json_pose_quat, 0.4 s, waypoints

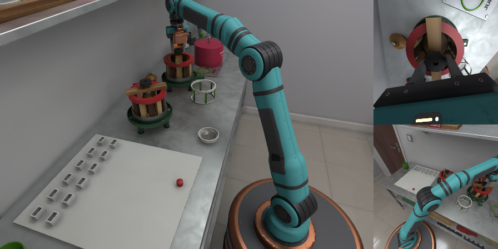R 347 -782 1035, -1 0 -100, -100 4 1, 49. Base. Camera 600 414 1499, -18 -76 -62, -97 25 -2
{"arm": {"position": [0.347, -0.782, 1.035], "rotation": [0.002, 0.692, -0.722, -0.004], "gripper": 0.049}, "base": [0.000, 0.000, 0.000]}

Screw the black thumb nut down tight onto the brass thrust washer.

{"arm": {"position": [0.346, -0.782, 1.031], "rotation": [0.004, 0.383, -0.924, -0.002], "gripper": 0.039}}
